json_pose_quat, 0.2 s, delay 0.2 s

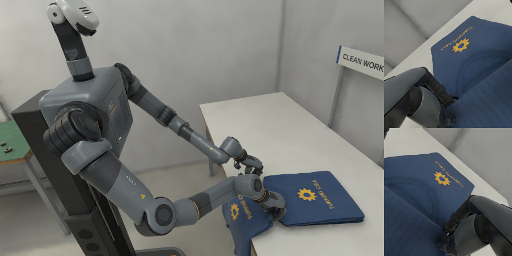R 636 -100 871, -2 1 -100, 99 11 -1, 2, tips 18 34 124, 24 53 126, 6 52 125, -13 47 121. L 620 98 871, -1 -1 -100, -100 -9 1, 5, tips 13 -32 124, 24 -52 126, 6 -54 125, -13 -50 122. Base. Camera 381 -706 1655, -2 86 -51, 99 -4 -11
{"right": {"position": [0.636, -0.100, 0.871], "rotation": [0.010, -0.668, -0.744, 0.001], "gripper": 0.002, "thumb": [0.018, 0.034, 0.124], "index": [0.024, 0.053, 0.126], "middle": [0.006, 0.052, 0.125], "ring": [-0.013, 0.047, 0.121]}, "left": {"position": [0.620, 0.098, 0.871], "rotation": [0.006, 0.737, -0.675, -0.002], "gripper": 0.005, "thumb": [0.013, -0.032, 0.124], "index": [0.024, -0.052, 0.126], "middle": [0.006, -0.054, 0.125], "ring": [-0.013, -0.050, 0.122]}, "base": [0.000, 0.000, 0.000]}

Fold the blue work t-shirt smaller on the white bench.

{"right": {"position": [0.659, -0.098, 0.881], "rotation": [0.010, -0.671, -0.741, 0.007], "gripper": 0.000, "thumb": [0.019, 0.055, 0.116], "index": [0.023, 0.040, 0.120], "middle": [0.006, 0.047, 0.122], "ring": [-0.012, 0.047, 0.121]}, "left": {"position": [0.644, 0.101, 0.881], "rotation": [0.008, 0.736, -0.677, -0.005], "gripper": 0.000, "thumb": [0.019, -0.055, 0.116], "index": [0.023, -0.040, 0.120], "middle": [0.006, -0.047, 0.122], "ring": [-0.012, -0.048, 0.120]}}
